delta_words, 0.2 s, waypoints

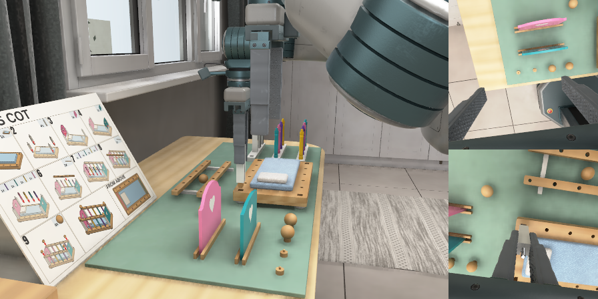R 38 252 924, 0 100 0, 25 0 97, 17. L 67 110 634, 0 100 0, 25 0 97, 128. Base. Camera 374, 0 24 97, 100 0 0

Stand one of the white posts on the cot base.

R down 13 near 1 tipaway 0 close 17 L right 0 tipaway 0 B500500500
